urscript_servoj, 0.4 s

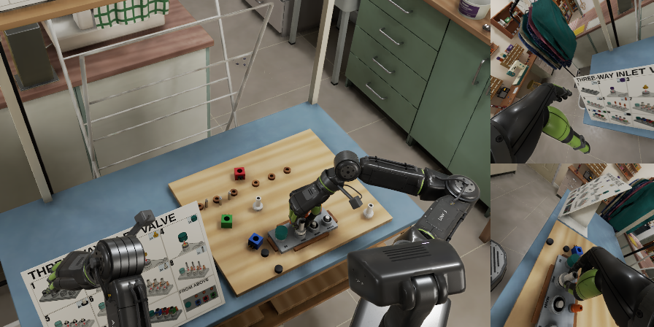R joints 110 110 -105 126 106 -63 -32, 312 -373 76, 3 3 -100, 72 70 5, 4, tips 15 34 124, 16 60 125, 7 44 66, -10 42 59, -21 40 53. L joints 117 29 -74 72 78 -97 41, 567 163 371, 0 0 -100, -100 0 0, 96, tips 15 12 123, 21 -106 124, 4 -106 125, -13 -107 122, -28 -104 102. Torso joints 390. Base. Camera 112 527 1287, 26 -63 -73, -91 -42 3
servoj([1.9264, 1.9267, -1.8336, 2.1974, 1.8556, -1.0920, -0.5519]) # right
rq_move(245) # right
set_thumb([0.015, 0.034, 0.124]) # right
set_index([0.016, 0.060, 0.125]) # right
set_middle([0.007, 0.044, 0.066]) # right
set_ring([-0.010, 0.042, 0.059]) # right
set_little([-0.021, 0.040, 0.053]) # right
servoj([2.0351, 0.5042, -1.2981, 1.2520, 1.3616, -1.6949, 0.7151]) # left
rq_move(0) # left
set_thumb([0.015, 0.012, 0.123]) # left
set_index([0.021, -0.106, 0.124]) # left
set_middle([0.004, -0.106, 0.125]) # left
set_ring([-0.013, -0.107, 0.122]) # left
set_little([-0.028, -0.104, 0.102]) # left
set_torso([0.390])
set_base([0.000, 0.000, 0.0000])

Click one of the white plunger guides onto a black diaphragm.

servoj([1.9184, 1.9318, -1.8462, 2.1995, 1.8495, -1.0768, -0.5611]) # right
rq_move(255) # right
set_thumb([0.016, 0.038, 0.123]) # right
set_index([0.016, 0.056, 0.124]) # right
set_ring([-0.010, 0.042, 0.060]) # right
set_little([-0.021, 0.040, 0.054]) # right
set_base([0.000, 0.000, 0.0005])
